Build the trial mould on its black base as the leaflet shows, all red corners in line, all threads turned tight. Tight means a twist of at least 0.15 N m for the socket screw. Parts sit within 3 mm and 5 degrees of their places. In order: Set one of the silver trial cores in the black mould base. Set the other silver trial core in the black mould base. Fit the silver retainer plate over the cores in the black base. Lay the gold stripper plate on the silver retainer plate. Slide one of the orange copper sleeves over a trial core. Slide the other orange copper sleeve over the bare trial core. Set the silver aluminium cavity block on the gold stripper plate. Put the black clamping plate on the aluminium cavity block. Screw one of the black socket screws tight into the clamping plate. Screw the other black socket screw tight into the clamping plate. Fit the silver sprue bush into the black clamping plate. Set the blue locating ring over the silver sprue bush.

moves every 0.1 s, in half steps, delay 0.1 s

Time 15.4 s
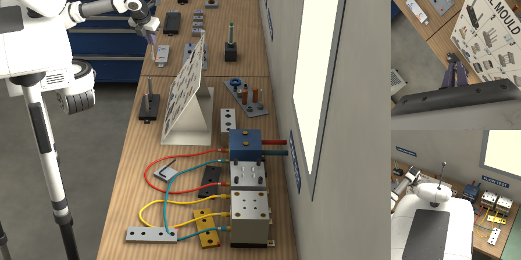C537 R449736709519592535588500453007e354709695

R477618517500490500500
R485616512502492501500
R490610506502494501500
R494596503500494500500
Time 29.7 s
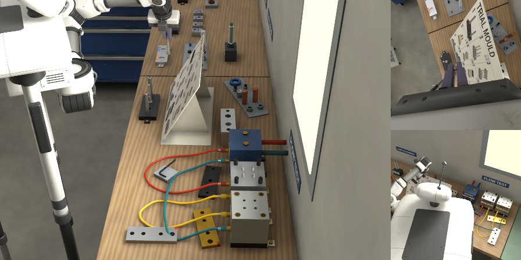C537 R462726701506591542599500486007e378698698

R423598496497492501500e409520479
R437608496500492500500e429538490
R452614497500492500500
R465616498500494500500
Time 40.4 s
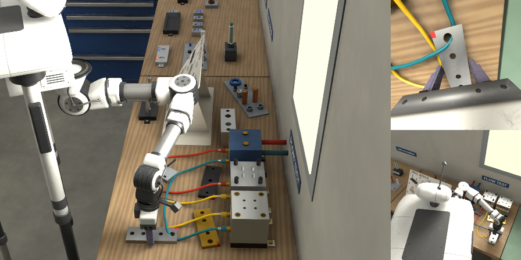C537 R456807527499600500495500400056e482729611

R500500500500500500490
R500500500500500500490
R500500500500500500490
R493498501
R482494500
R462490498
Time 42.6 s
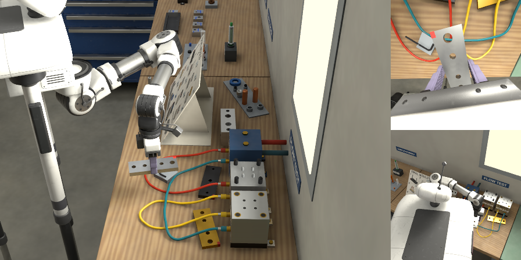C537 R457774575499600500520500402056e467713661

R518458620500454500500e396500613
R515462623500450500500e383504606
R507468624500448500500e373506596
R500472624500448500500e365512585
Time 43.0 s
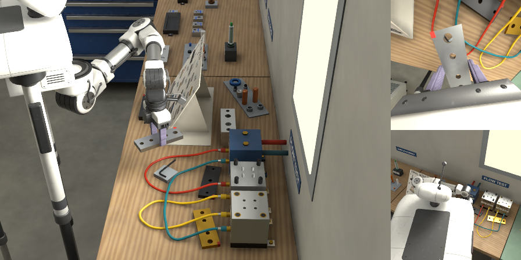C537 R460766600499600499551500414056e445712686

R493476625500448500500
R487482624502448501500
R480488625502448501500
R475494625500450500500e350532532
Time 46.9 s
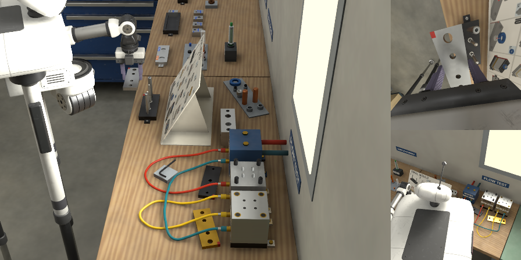C537 R428773705500600499600500496056e340728691

R536498496
R559500495
R568502495501502498500
R554510497
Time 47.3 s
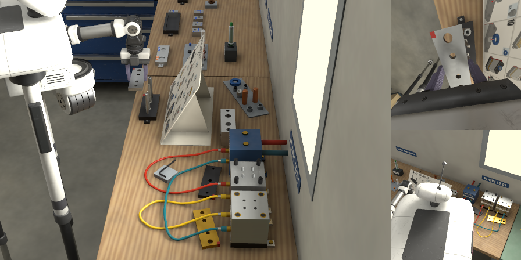C537 R435773705500600499600500496056e347727694

R529516497
R510514498
R503506499
R500504500
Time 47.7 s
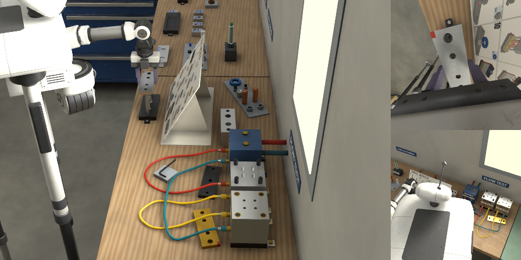C537 R443777704500600499600500495056e353728698

R498506499
R498510499
R498512499
R498520499
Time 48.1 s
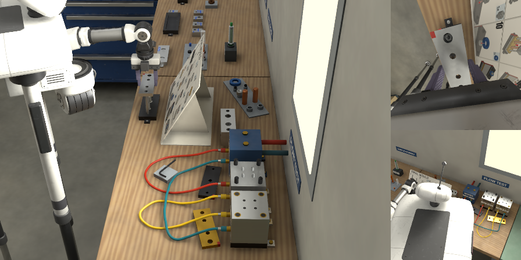C537 R443780704500600499600499495056e353729698

R498528499e502520501
R498534499
R498536499
R498536499
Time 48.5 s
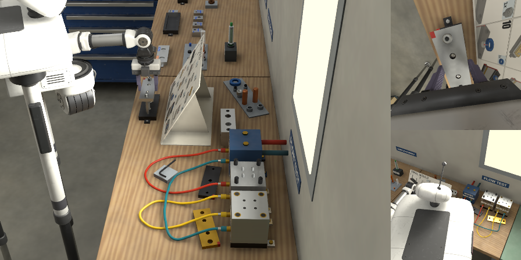C537 R443786704500600499600499495056e353733698

R498536499
R498536499
R500536500
R500528500
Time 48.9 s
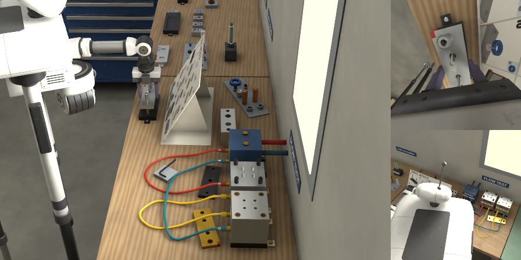C537 R443795704501600499600499495056e353738698

R498520499
R498514499
R498512499
R498506499
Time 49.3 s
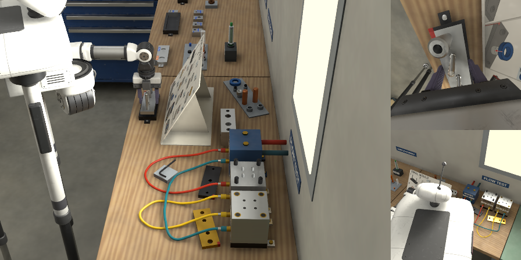C537 R443801704500600499600500495056e353740698

hold
hold
R500494500
hold
hold
hold
R500500500500500500512
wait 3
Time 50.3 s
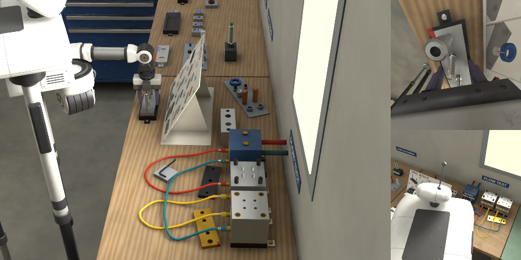C537 R443802704500600499600500495056e353741698

hold
hold
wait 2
R498496499
R498484499
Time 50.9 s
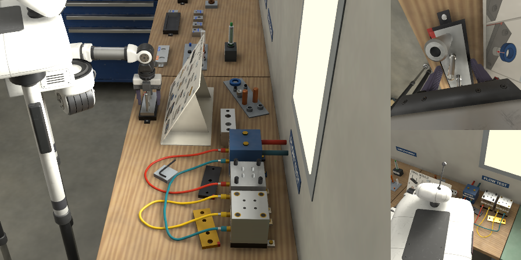C537 R443802704500600499600500495068e353741698

R498466499
R500444500
R500428500
R500420500
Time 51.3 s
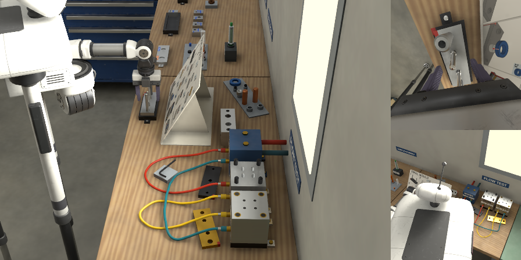C537 R443795704500600499600500495068e353737698

R503424495
R506440485
R510452467
R521456443500502500500
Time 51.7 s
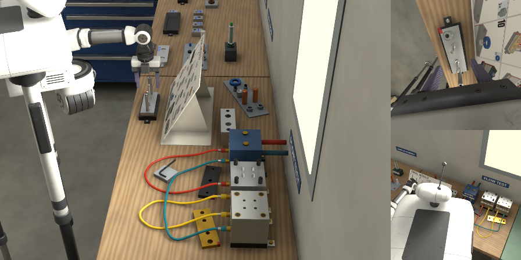C537 R443780703500600499600500495068e353729698

R529456423500510500500e532476512
R535456408501524498500e546478515
R539456401504538497500e554478517
R540456397505546494500
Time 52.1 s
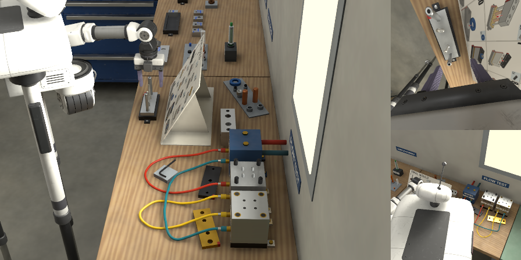C537 R449771688501600500599499487068e360724700

R544460394508552493500
R549464393511554488500
R552470392511558483500
R554476393512560481500
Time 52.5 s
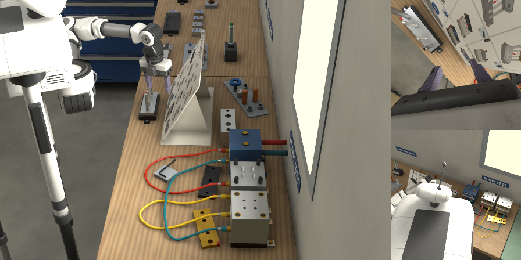C537 R458762666507600506588496452068e375717704

R557482392512562481500
R559490388512564481500e611490499
R559498388511564483500e616496493
R557506387510566485500
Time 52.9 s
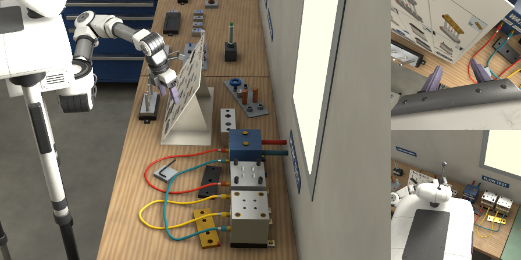C537 R470758643524597508557493418068e396713704

R553512386508566489500
R548514383508566493500
R543516383508566497500
R539518383509568500500
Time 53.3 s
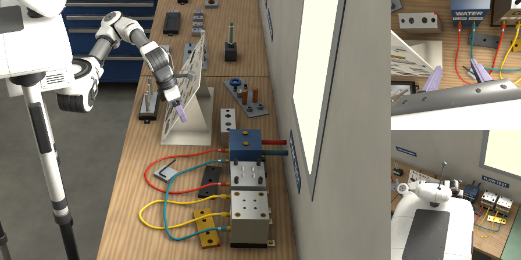C537 R481760619534594501512497401068e422712699

R534518380512568504500
R527518379511566508500
R522520381513564514500e612506407
R520524384514562516500e606512397
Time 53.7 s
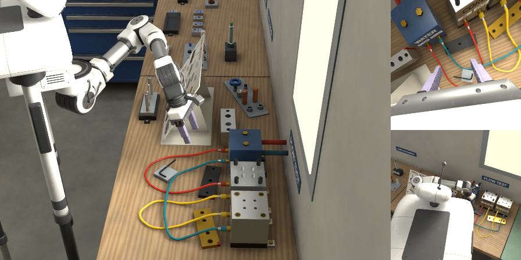C537 R489763593529596493463504407068e447710684

R517530385515562519500e597514388
R515538386515560519500e587520381
R514548392513558518500e575532383
R511562402510554515500e560540389
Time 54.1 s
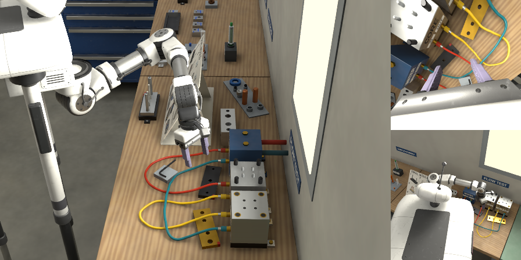C537 R492770569512599494425505434068e468713660

R510574417510550512500
R507578438507544508500
R505576460503534506500
R504566480501526503500
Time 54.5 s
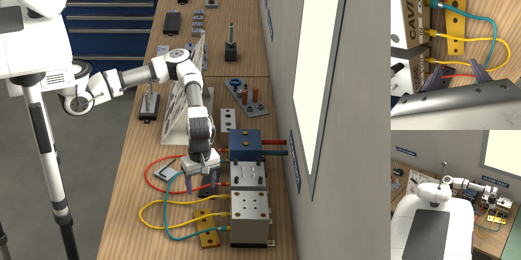C537 R494785551500600500406500466068e478722640

R503552490500518500500
R500536496500512500500
R498524499500508500500
R500514500
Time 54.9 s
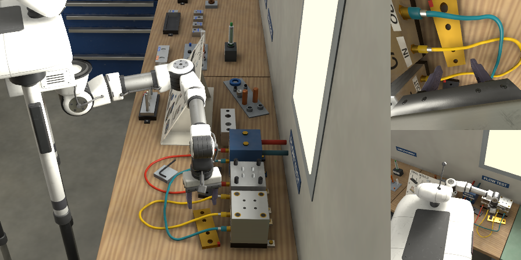C537 R495796548499600501402499480068e480728636

R502508501498502499500
hold
R500500500500500500500
hold
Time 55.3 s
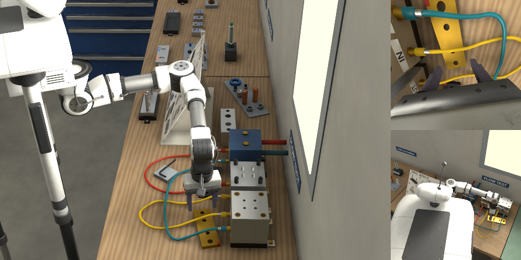C537 R495799548499600500402499482068e480730636

hold
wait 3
R502500501
hold
hold
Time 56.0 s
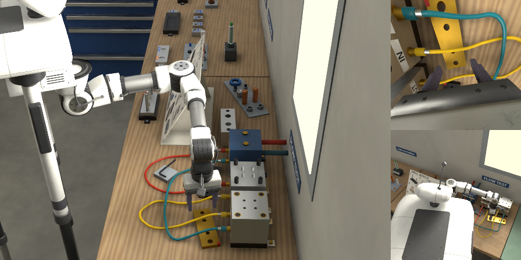C537 R495798548499600500402499482068e480730636

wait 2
Re498470495
Re497446489
Re495442488
Re495454488
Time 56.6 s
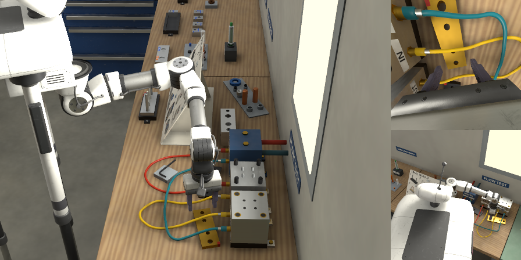C537 R495798548499600500402499482068e480724635

hold
hold
hold
R501512503
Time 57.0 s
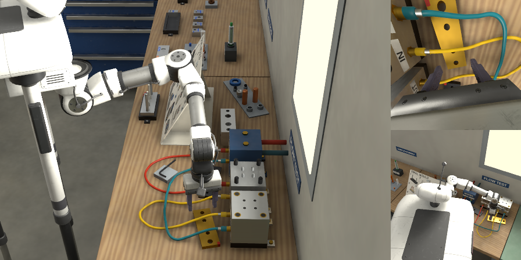C537 R495798548499600500402499482068e479718633

R501522503
R503530504
R503530504
R501526503
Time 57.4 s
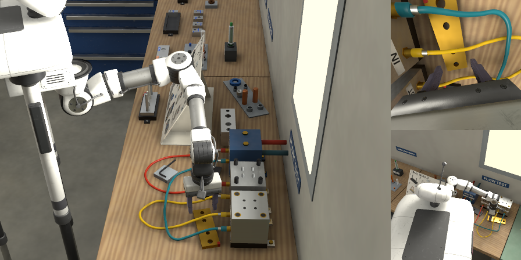C537 R495802548499600500402499482068e479720634

R500520500
R500518500
R500516500
R500510500
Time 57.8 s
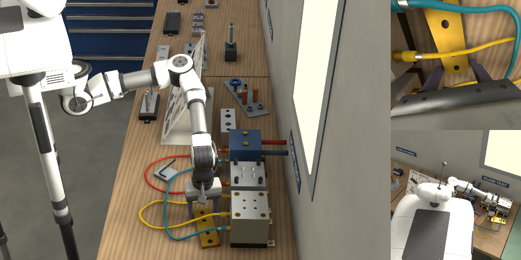C537 R495807549499600500402499482068e480723633

hold
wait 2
R500500500500500500460
R500500500500500500460
R500500500500500500460
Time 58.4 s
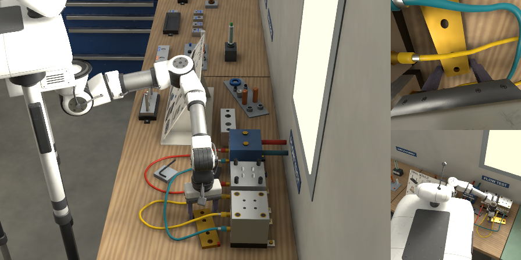C537 R495808549499600500402499482068e480723633

R500500500500500500460
R502500501500500500490
R502500501500500500490
R500500500500500500490
hold
R497500501500496500500
R493498501500488500500
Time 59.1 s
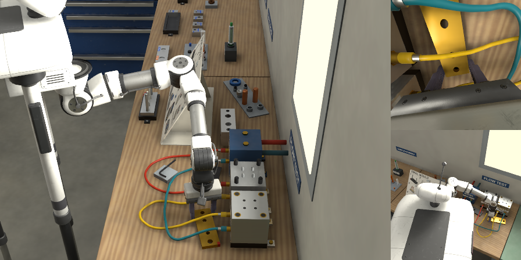C537 R495808549499600500402499483056e480723633

R485498499500478500500
R476498494500464500500
R467498494500452500500
R462498498500442500500
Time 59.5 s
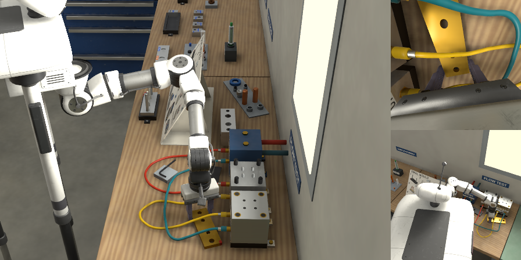C537 R492808548499600500405499468056e480723633

R460498504500434500500
R461498509500430500500
R460498511499430502500
R461498509499430502500
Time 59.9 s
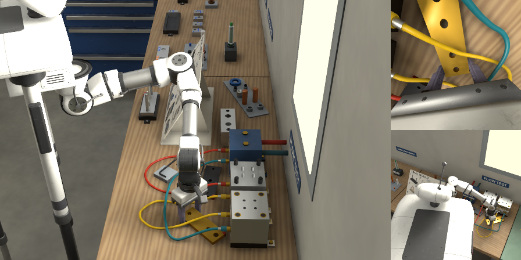C537 R484808549500600501429500429056e479720633

R464498504500430500500
R466498496500432500500
R469498490500442500500
R475498491500454500500
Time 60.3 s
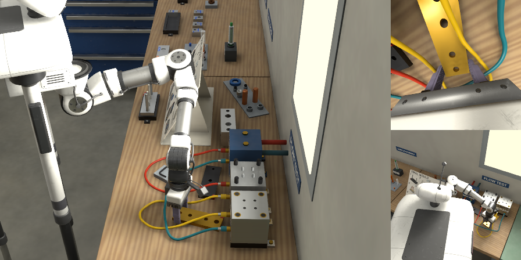C537 R477808549500600500472500404056e479718633

R481498492500464500500
R488498493500474500500
R493498496500484500500
R496498498500490500500
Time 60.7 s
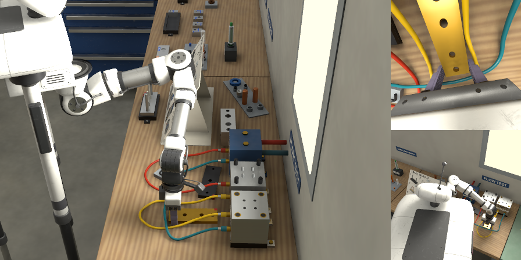C537 R473808547499600500499500400056e479717631

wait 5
R500496500
hold
hold
hold
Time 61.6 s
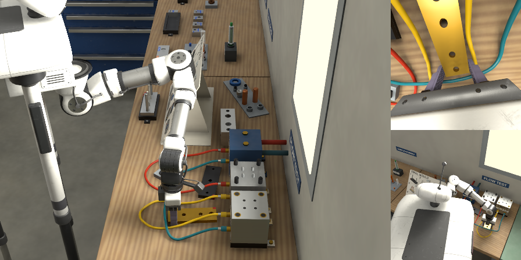C537 R472808547499600500503500400056e479717631

R500496500500500500510
hold
hold
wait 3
R508502502
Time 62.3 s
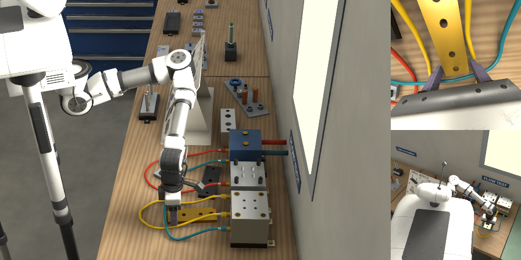C537 R472808547499600500503500400066e479717631

R520502501
R531502501
R540500501
R542500502
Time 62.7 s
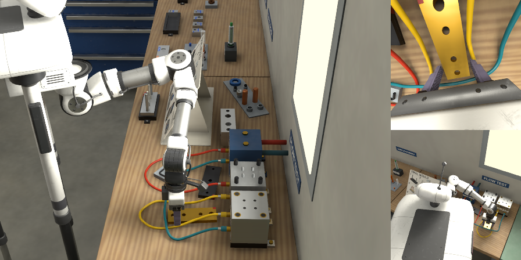C537 R476808547499600500503500400066e479717631

R535500502
R524500501
R514500498
R507500499
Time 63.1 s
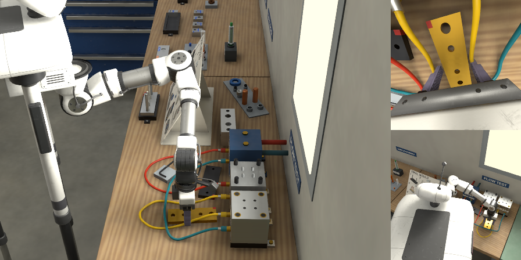C537 R483808548499600500503500400066e479718632

hold
hold
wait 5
R500502500
hold
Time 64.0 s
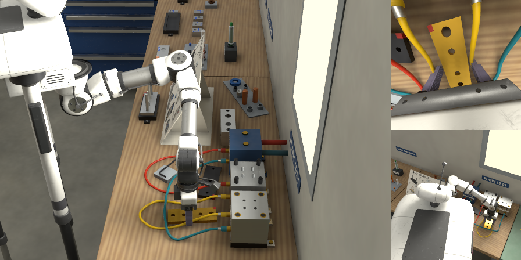C537 R484808548499600500503500400066e479718632

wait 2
R498500499500500500460
R498500499500500500460
R500500500500500500460
R500500500500500500460
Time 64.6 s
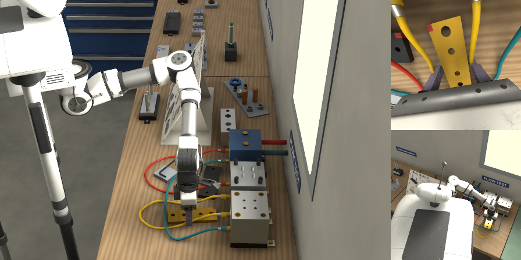C537 R484808548499600500503500400058e479718632

R500500500500500500490
R500500500500500500490
R500500500500500500490
hold
R500494500
R500480500
R501460498
R500440500
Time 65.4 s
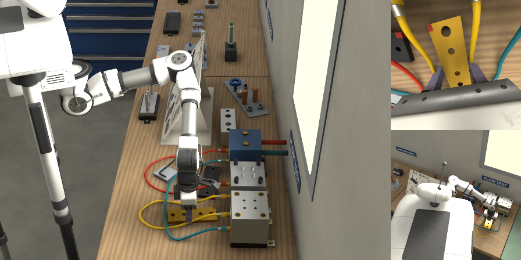C537 R484807548498600500503501400056e479718632

R500426504
R498412508
R490408524
R479408548e476476564
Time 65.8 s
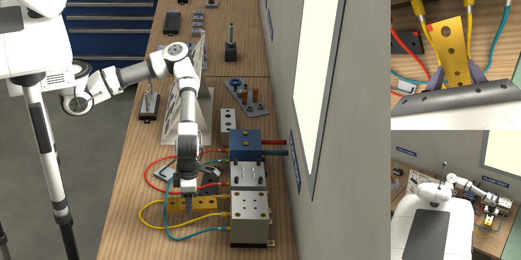C537 R484793548499600500503500400056e477710635

R473418574498496499500e468486587
R465434592500486500500e463504600
R461450604500478500500e452506608
R460462610500474500500e436496609
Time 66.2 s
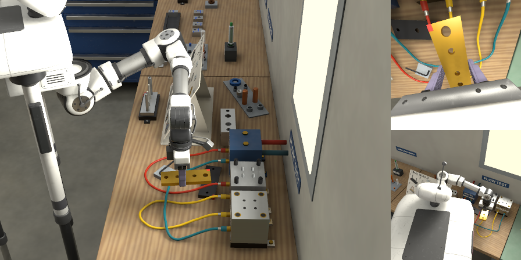C537 R479776562499600500507500400056e470707651

R461466613500472500500e422486606
R458468614500470500500
R461468613500468500500
R463466614502466501500
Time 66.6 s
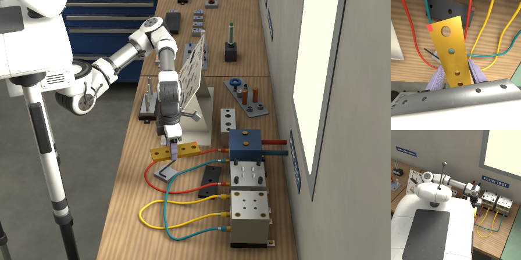C537 R470769585500600499527499404056e454705674

R466464613502464501500
R468460612500464500500e371506579
R468460612500464500500e366516570
R467464614500462500500
